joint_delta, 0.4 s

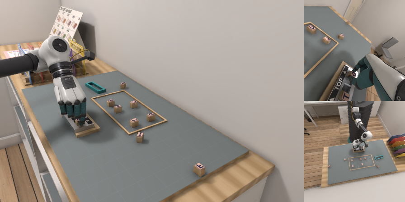R joints 32 19 55 -19 -101 108, 443 -508 50, 0 -1 -100, -53 -85 1, 3, tips 15 33 124, 16 59 125, 7 45 63, -10 42 56, -22 42 51. Torso joints 448. Base. Camera -58 -962 440, 82 35 -45, 40 -92 2

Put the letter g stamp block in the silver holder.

R500501502502498498503t500497500i500503500m500500500r500500500l501499501 B500500500
